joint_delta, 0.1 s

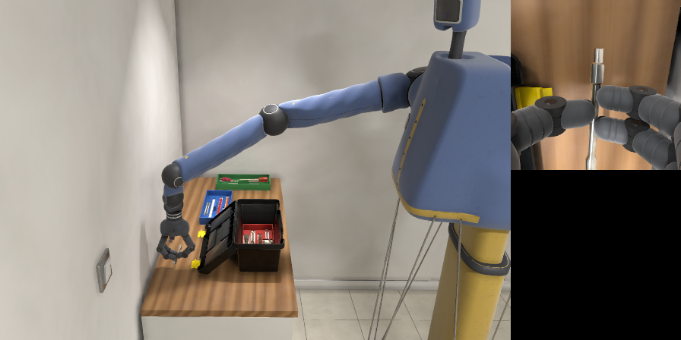R joints 78 -3 -115 35 -65 11 127, 970 22 57, 1 0 -100, 99 10 1, 0, tips 0 -12 159, 15 10 160, -15 10 161. Torso joints 910. Base. Camera 475 1442 1061, 12 -91 -39, -99 -14 1

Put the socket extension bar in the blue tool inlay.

R521526510548492494484500t500512492i500492495m500491495 B500500500
